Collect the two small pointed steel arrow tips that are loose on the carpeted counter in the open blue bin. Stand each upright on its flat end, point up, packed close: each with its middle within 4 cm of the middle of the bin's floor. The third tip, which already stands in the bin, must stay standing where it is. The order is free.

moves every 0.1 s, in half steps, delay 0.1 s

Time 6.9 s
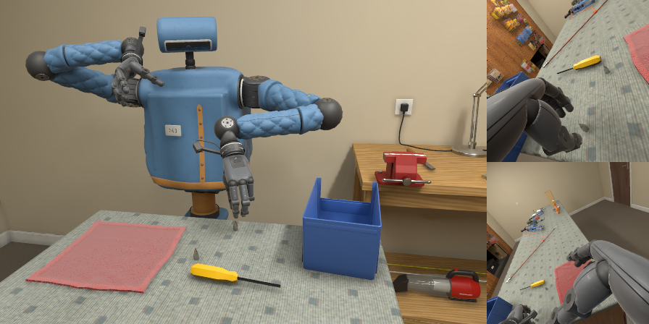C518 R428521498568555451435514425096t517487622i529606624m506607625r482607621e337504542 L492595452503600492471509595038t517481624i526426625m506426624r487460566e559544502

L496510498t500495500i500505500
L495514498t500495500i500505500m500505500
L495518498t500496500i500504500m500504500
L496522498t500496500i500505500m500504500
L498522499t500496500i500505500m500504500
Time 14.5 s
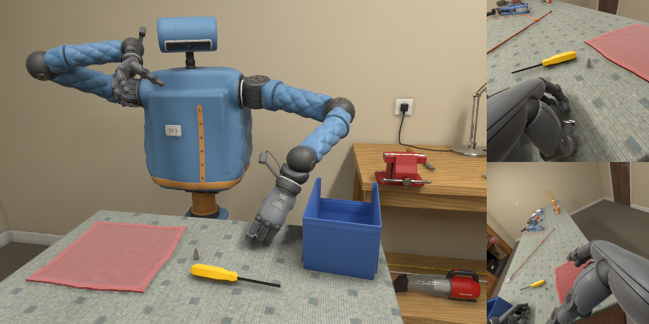C518 R428521498568555451435514425096t517487622i529606624m506607625r482607621e337504542 L503608441462589526531486594009t517472607i525436609m506456574r487460566e572546514

L498504504
L498500504
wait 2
Lt500497500i500503500
Lt500495500i500505500
hold
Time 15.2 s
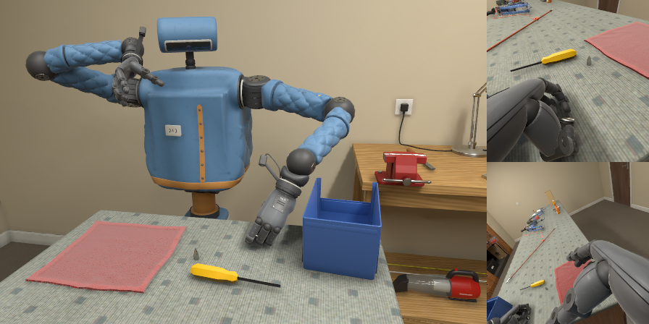C518 R428521498568555451435514425096t517487622i529606624m506607625r482607621e337504542 L503610441462589526531486594010t517472608i526435609m506456575r487460567e572545514

Li500505500
Li500505500
Lt500499500i500505500
Lt500498500i500505500
Lt500496500i500501500
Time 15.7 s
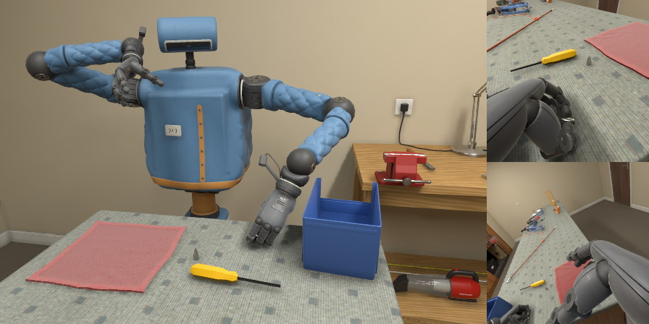C518 R428521498568555451435514425096t517487622i529606624m506607625r482607621e337504542 L504610441462589526531486594001t518468608i525443609m506456575r487460567e572545514

Lt500499499i500502499r500500499
Lt501497498i500503498m500500497r500500497
hold
L497498501t501495498i500505498m500500497r500500497
Lm500500497r500500497
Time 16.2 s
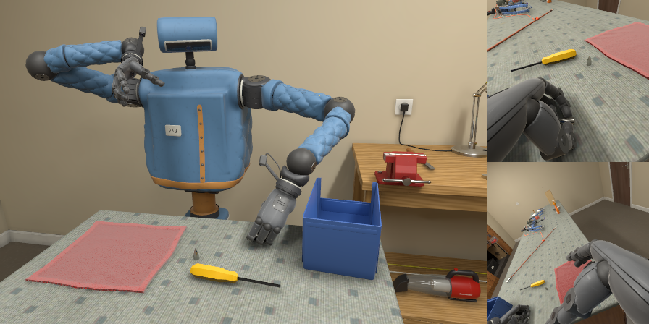C518 R428521498568555451435514425096t517487622i529606624m506607625r482607621e337504542 L504610441462589526531486594000t518467608i525445609m506456573r487460565e572545514

Lm500500497r500500497
Lt500497499i500503499m500500497r500500497
L498496504i500502499m500500497r500499498
L498488504
L499482502m500500499r500499500
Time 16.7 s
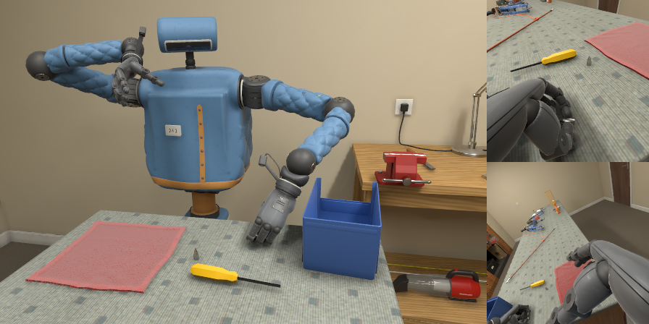C518 R428521498568555451435514425096t517487622i529606624m506607625r482607621e337504542 L503610441462589526531486594000t517467608i525445609m506456568r487460560e572545514

L499478502496498494500m500500501
L498478505494496489500
L495480507488494482500
L493482506485492474500
L493482506484490471500
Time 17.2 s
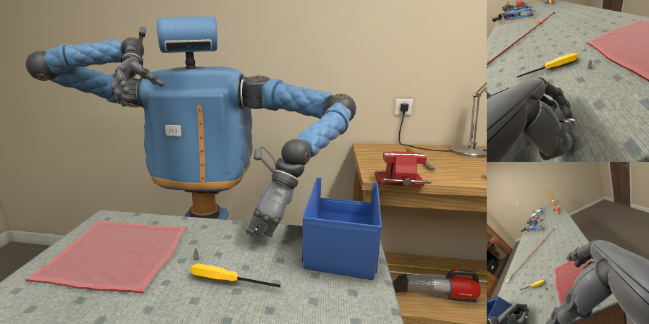C518 R428521498568555451435514425096t517487622i529606624m506607625r482607621e337504542 L503605441469593520527488596000t517467608i525445609m506456568r487459560e573542514

L494480504483490469500
L494482504483490469500
L493482506483490469500t501496498i500503498m500500499
L494482504484490467500r500500499
L492482503486490468500t501495498i500504498m500500498
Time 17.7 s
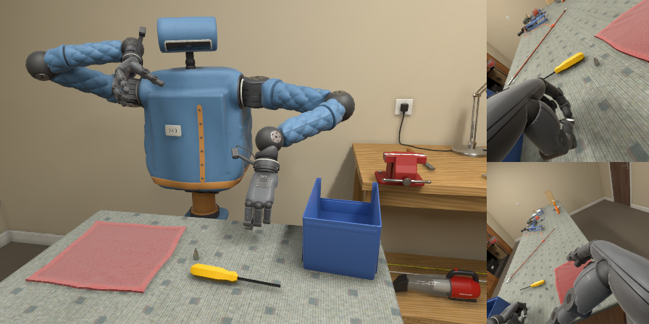C518 R428521498568555451435514425096t517487622i529606624m506607625r482607621e337504542 L503601441497600503516498599000t517467608i525445609m506456568r487459560e571540512

L492482503486490468500m500499498r500499498
L491484505486490468500t501496498m500499498
L491486505486490468500i500503498
L489488504488490467500t501497499i500502499m500500501r500500501
L489496506488490467500m500501502r500501502e445496461
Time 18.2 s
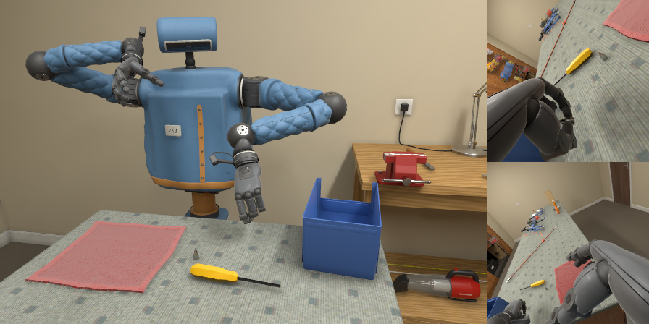C518 R428521498568555451435514425096t517487622i529606624m506607625r482607621e337504542 L502597441527596490507508599000t517467608i525445609m506455566r487458558e562540503

L488504503488490467500
L489512504489490465500
L491516505491490466500e433492464
L492516503490490467500e424480465
L493512501490490467500e424478469
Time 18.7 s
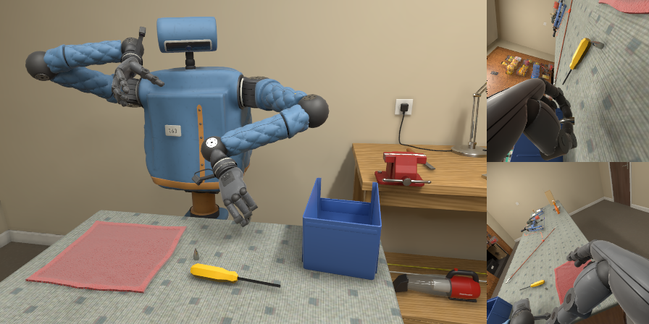C518 R428521498568555451435514425096t517487622i529606624m506607625r482607621e337505542 L501599441557581485501517598000t517467608i525445609m506456568r487459560e546539493

L495514502493490471500e430488476
L497516503494492478500e442494483
L498518504e458498491
L501520503499500497500i500503499e480502496
L501516503e490506498
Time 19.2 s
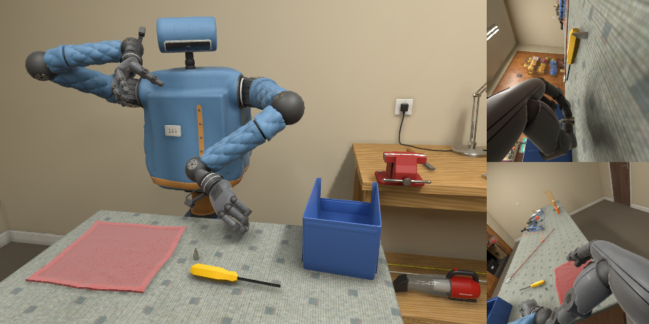C518 R428521498568554451435514425096t517487622i529606624m506607625r482607621e337504542 L500603441575564485499524597000t517467608i525445609m506456568r487459560e529536488

L501512503
L499504502t501496498i500503498
Lm500500499r500500499
hold
hold
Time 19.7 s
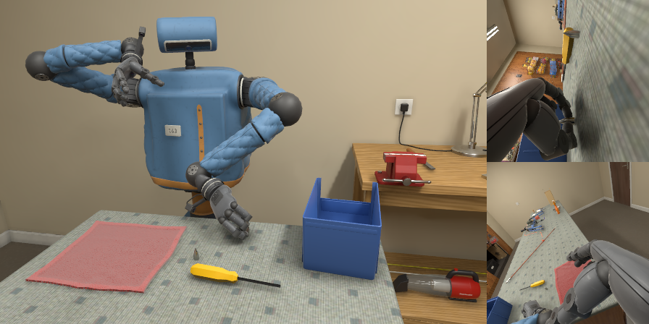C518 R428521498568554451435514425096t517487622i529606624m506607625r482607621e337504542 L500607441575564485499524597000t517467608i525445609m506456567r487459560e528537488

Lt500498499i500502499
Lt500500501i500501500m500500501r500500501
Lt500501500i500499500
Lt500502500i500498500
Lt500503499i500497500
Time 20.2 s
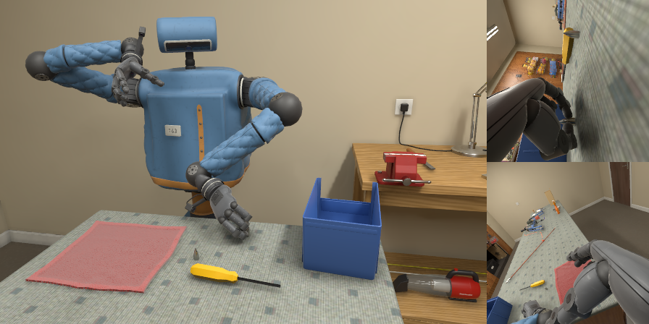C518 R428521498568554451435514425096t517487622i529606624m506607625r482607621e337504542 L500607441575564485499524597001t517468608i525445609m506456567r487459560e528537488

Lt500505500i501493500m500500501r500500501
Lt500508501i501489500m500500504r500501504
Lt500505500i501491500m500500505r500501505
Lt500502500m500500505
Lm500500504r500500503
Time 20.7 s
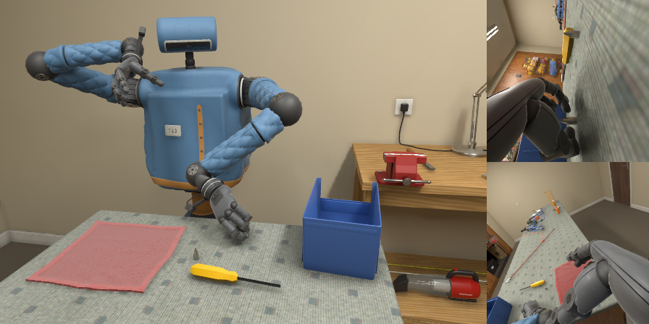C518 R428521498568554451435514425096t517487622i529606624m506607625r482607621e337504542 L500607441575564485499524597013t517475608i526434609m506456572r487460564e528537488

hold
hold
L501490503
L501480503
L500476500500498504500
L500476500502498512500
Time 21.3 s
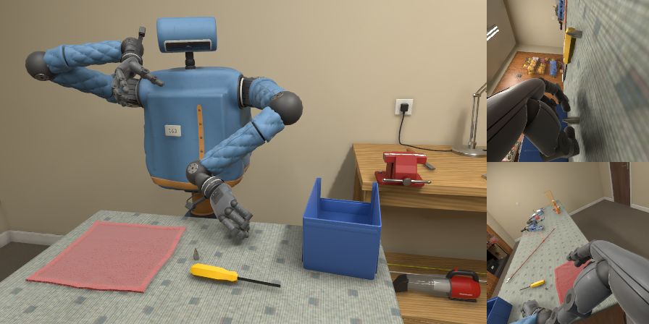C518 R428521498568554451435514425096t517487622i529606624m506607625r482607621e337504542 L500605441575564485499524597013t517474608i526433609m506456575r487460566e528536488

L503478503502496520500
L505478502503494528500
L504478502503494532500
L504476502503494534500
L505476502503494534500
